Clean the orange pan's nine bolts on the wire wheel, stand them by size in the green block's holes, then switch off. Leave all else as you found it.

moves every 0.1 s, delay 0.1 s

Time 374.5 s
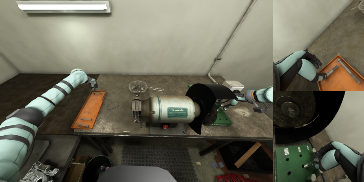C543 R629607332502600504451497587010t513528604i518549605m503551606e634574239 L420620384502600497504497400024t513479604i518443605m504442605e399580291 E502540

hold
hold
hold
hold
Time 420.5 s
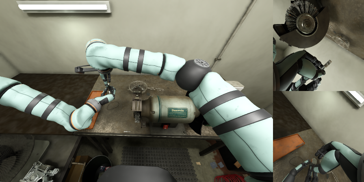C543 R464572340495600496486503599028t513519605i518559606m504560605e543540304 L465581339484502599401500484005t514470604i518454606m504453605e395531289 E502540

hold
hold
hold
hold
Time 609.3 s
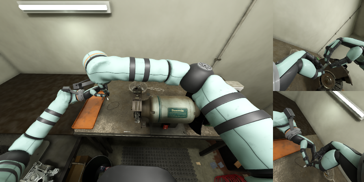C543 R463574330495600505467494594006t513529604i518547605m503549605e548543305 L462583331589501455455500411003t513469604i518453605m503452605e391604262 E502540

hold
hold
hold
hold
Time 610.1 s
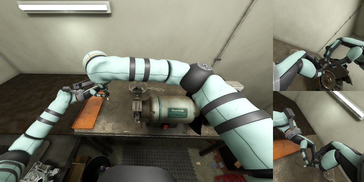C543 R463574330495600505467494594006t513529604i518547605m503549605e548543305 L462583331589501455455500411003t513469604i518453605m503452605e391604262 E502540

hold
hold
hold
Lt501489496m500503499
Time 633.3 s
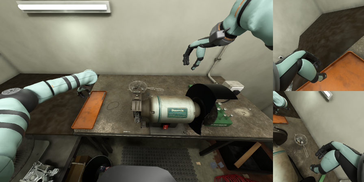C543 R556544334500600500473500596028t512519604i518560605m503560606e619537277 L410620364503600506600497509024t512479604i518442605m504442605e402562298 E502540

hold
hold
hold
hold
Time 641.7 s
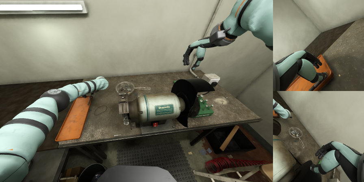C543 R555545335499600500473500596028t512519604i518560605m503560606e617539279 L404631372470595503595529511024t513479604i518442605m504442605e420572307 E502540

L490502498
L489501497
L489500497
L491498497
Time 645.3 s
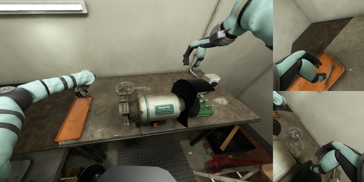C543 R554545335499600500473500596028t512519604i518560605m503560606e617539279 L404622365503600506600497504025t512479604i518442605m504442605e397560297 E502540

L498500505500522501500
L498500506500524501500
L498500507500525500500
L498499507500525500500
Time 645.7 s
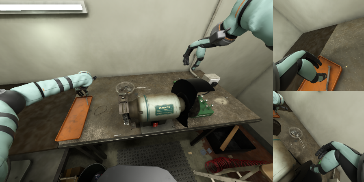C543 R554545335499600500473500596028t512519604i518560605m503560606e617539279 L404621367502600504596499473025t512479604i518442605m504442605e393561294 E502540

L498499507500525501500
L498499507500526501500
L498500506500525501500e490492491
L499500506500525501500
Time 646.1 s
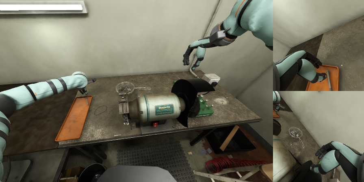C543 R555545335499600500473500596028t512519604i518560605m503560606e617539279 L403621371503600503579499439025t512479604i518442605m504442605e388561289 E502540

L498499507500525501500
L498499507500525500500
L498500506500526500500
L498500506500526501500
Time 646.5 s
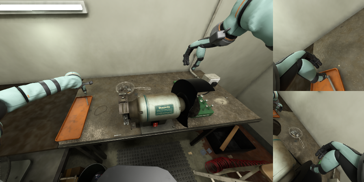C543 R554546335499600500473500596028t512519604i518560605m503560606e617539279 L403620374502600501550500414025t512479604i518442605m504442605e385560286 E502540

L498499507500525501500
L499500506500525501500
L499500504500525501500
L499500502500526501500
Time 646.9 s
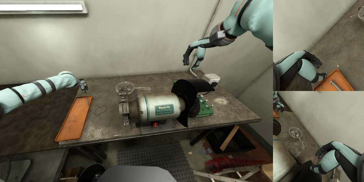C543 R555546335499600500473500596028t512519604i518560605m503560606e617539279 L402620377501600500514500401025t512479604i518442605m504442605e384561285 E502540

L499501498500526500500
L500502493500525500500
L501503489500525501500
L501503487499526501500
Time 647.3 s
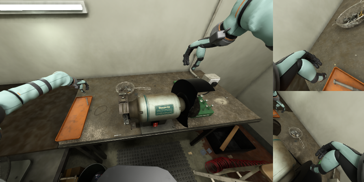C543 R554546335499600500473500596028t512519604i518560605m503560606e617539278 L402620377501600500476500403025t512479604i518442605m504442605e383564284 E502540

L501503485499526501500
L501504485499526500500
L500504486499526500500
L501503486499525500500
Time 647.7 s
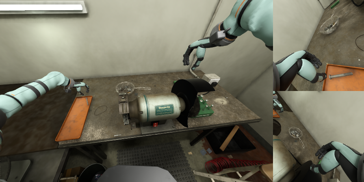C543 R555545335499600500473500596028t512519604i518560605m503560606e617539279 L403621371499600499441498419025t512479604i518442605m504442605e383568282 E502540

L501503487499522500500
L500503488499519501500
L501502491499514501500
L501502495499509500500
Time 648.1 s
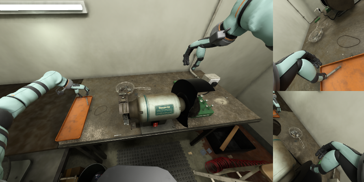C543 R554545335499600500473500596028t512519604i518560605m503560606e617539278 L403622365498600498417497444025t512479604i518442605m504442605e384570283 E502540

L500501497500504500500
hold
L499501499500500500500
hold
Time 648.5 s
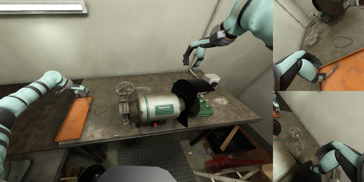C543 R554545335499600500473500596028t512519604i518560605m503560606e617539278 L404622364498600498413497451025t512479604i518442606m504442605e385571284 E502540

hold
hold
hold
hold
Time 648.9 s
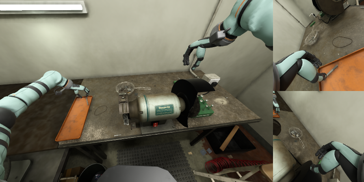C543 R554545335499600500473500596028t512519604i518560605m503560606e617539279 L404622364498600498413497451025t512479604i518442605m504442605e385571284 E502540

hold
hold
hold
hold
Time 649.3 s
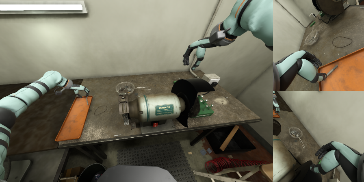C543 R554545335499600500473500596028t512519604i518560605m503560606e617539279 L404622364498600498413497451025t512479604i518442605m504442605e385571284 E502540

hold
hold
hold
hold
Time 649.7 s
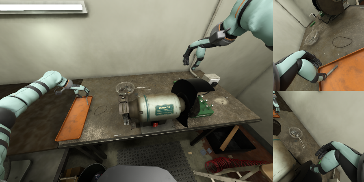C543 R555545335499600500473500596028t512519604i518560605m503560606e617539279 L404622364498600498413497451025t512479604i518442605m504442605e385571284 E502540

hold
hold
hold
hold
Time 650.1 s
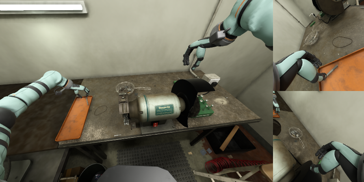C543 R555545335499600500473500596028t512519604i518560605m503560606e617539279 L404622364498600498413497451025t512479604i518442605m504442605e385571284 E502540

hold
hold
hold
hold
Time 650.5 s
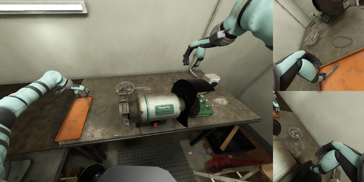C543 R555545335499600500473500596028t512519604i518560605m503560606e617539279 L404622364498600498413497451025t512479604i518442606m504442605e385571284 E502540

hold
hold
hold
hold
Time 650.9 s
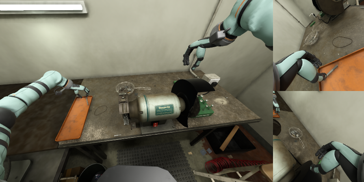C543 R555545335499600500473500596028t512519604i518560605m503560606e617539279 L404622364498600498413497451025t512479604i518442605m504442605e385571284 E502540

hold
hold
hold
hold
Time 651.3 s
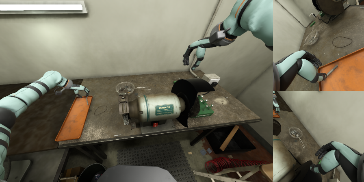C543 R555545335499600500473500596028t512519604i518560605m503560606e617539279 L404622364498600498413497451025t512479604i518442605m504442605e385571284 E502540

hold
hold
hold
hold
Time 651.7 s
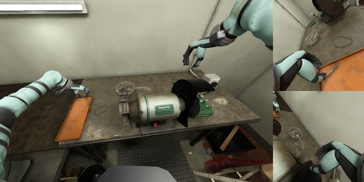C543 R555545335499600500473500596028t512519604i518560605m503560606e617539279 L404622364498600498413497451025t512479604i518442605m504442605e385571284 E502540

L500504499t500497500i500504500m500503500
L500509499i500503500m500501500
L500516499t501492499i500506499m500502500e501500502
L500521499t501500500i500501500m499500500
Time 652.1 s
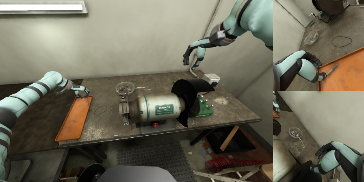C543 R555545335499600500473500596028t512519604i518560605m503560606e617539279 L404624364498600498413497451021t513478604i518445606m504444605e386572284 E502540

L500520499t500496499i500504499m500502500
L500517499t500501500i500499500
L500514499t500497500i500502500m500501500
L500511499t500493498i500504499m500502499
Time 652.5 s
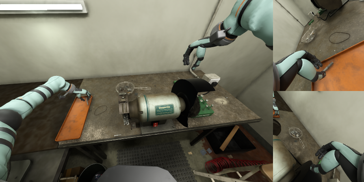C543 R554545335500600500473500596028t512519604i518560605m503560606e617539279 L404631364498600498413497451015t513474604i518448605m503445605e387575285 E502540

L499507499t500501500i500499500m500501500
L499505499t500503501
Li500496501
Lm500499501
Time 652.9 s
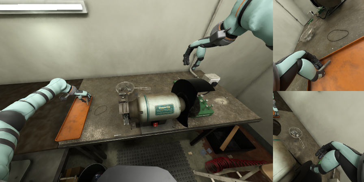C543 R555545335499600500473500596028t512519604i518560605m503560606e617539279 L404635364498600498413497451013t513473604i518448605m504446605e388577285 E502540

L500502500t500501500i500497501
hold
Li500497501
hold
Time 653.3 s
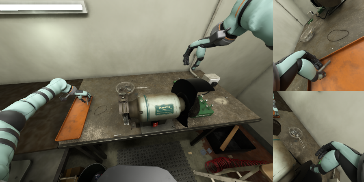C543 R554545335499600500473500596028t512519604i518560605m503560606e617539279 L404635364498600498413497451016t513475604i518447605m504447605e388577286 E502540

Lt500498500i500500501m500501500
Lt500496500i500504500m500505500
Lt500496500i500505500
Lt500496500i500506500m500505500
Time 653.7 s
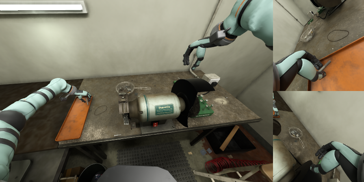C543 R555545335499600500473500596028t512519604i518560605m503560606e617539279 L404634364498600498413497451014t513474604i518448605m504448605e388577286 E502540

Lt500496500i500505500m500505500
Lt500496500i500506500m500505500
Lt500501500i500506499m500505500
Lt500497499i500504498m500501499
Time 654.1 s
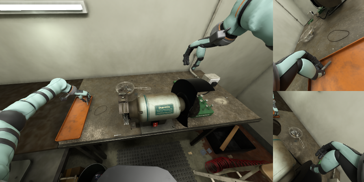C543 R554545335499600500473500596028t512519604i518560605m503560606e617539279 L404634364498600498413497451005t513471605i518453606m504453606e388577286 E502540

Lt500492497i500505497m500501498
Lt501489497i500503498
Li499504498
Lm500502500
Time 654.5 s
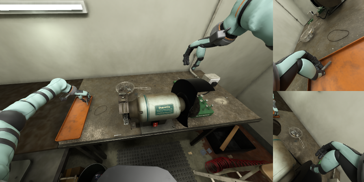C543 R554545335499600500473500596028t512519604i518560605m503560606e617539279 L404635364498600498413497451004t513471604i518455605m503454605e388577286 E502540

Lt500492498
Lm500503499
hold
hold
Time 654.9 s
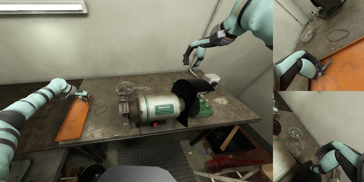C543 R554545335499600500473500596028t512519604i518560605m503560606e617539279 L404635364498600498413497451004t513470604i517454605m503454605e388577286 E502540

hold
L499499499
L499496499
L499490500500499500500
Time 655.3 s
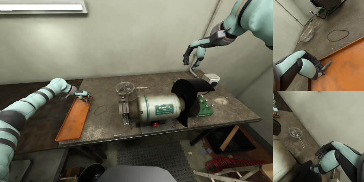C543 R554545335499600500473500596028t512519604i518560605m503560606e617539279 L404634364498600498413497451003t513470604i517454605m503454605e388577285 E502540

L500486500500497499500
L500487499500492499500
L499492499499486498500
L499496499499481498500
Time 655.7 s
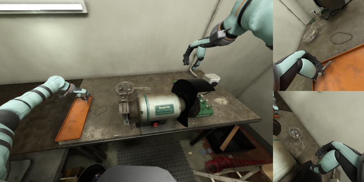C543 R555545335499600500473500596028t512519604i518560605m503560606e617539278 L404629364499600497416497446003t513470604i517454605m503454605e385574283 E502540

L499499499499477497500
L499501500499475497500
L499501500499475497500e489483489
L499500499499476497500
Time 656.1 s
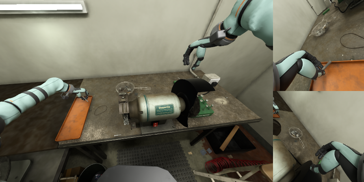C543 R554545335499600500473500596028t512519604i518560605m503560606e617539279 L404628364503600496438499421003t513470604i517454605m503454605e380571278 E502540

L499500499499476497500
L499500499499475497500
L499500499498475497500
L500501499498476497500
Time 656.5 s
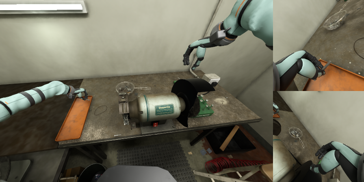C543 R555545335500600500473500596028t512519604i518560605m503560606e617539279 L404628364509600496471499404003t513470605i517454605m503454605e377565275 E502540

L499501500499476498500
L499503500499480498500
L500506499500486498500
L500509499500492499500
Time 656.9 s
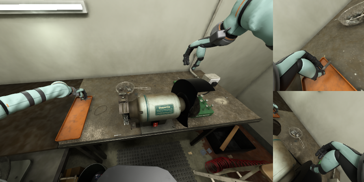C543 R555545335499600500473500596028t512519604i518560605m503560606e617539279 L404628364514599498505497400003t513470605i517454605m503454605e377562275 E502540

L500511499
L499509499500499500500t501491497i500505499
L499506499
hold
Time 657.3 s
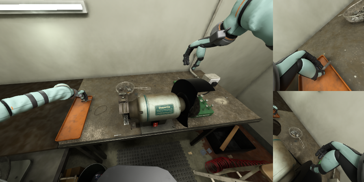C543 R554545335499600500473500596028t512519604i518560605m503560606e617539279 L404632364515599499512497401003t513470604i517454605m503454605e377564276 E502540

L500502499
hold
hold
hold
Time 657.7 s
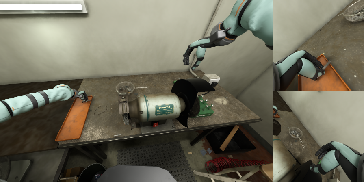C543 R555545335499600500473500596028t512519604i518560605m503560606e617539279 L404633364515599499512497401003t513469604i518454606m503454605e378564276 E502540

hold
Lt500494498i500504498m500502499
L499502499t500498500i500501500m500501500
Lt500501500i500499500m500499500
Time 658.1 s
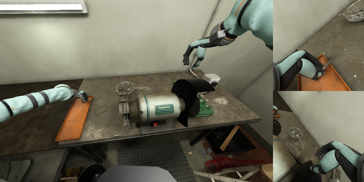C543 R555545335499600500473500596028t512519604i518560605m503560606e617539279 L404633364515599499512497401003t513469604i518454606m503454605e378564276 E502540

L500503499t500501500i500499500m500498500
Lt500502500i500498500m500498500
Lt500502500i500497500m500497500
L499501500t500503500i500496500m500496500
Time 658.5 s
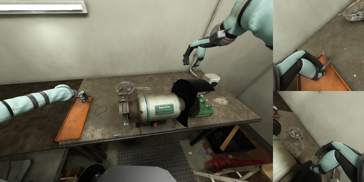C543 R554545335499600500473500596028t512519604i518560605m503560606e617539279 L404633364515599499512497401007t513472605i518452606m503452605e378564276 E502540

Lm500497500
Lt500501500i500497500m500498500
Lm500499500
hold
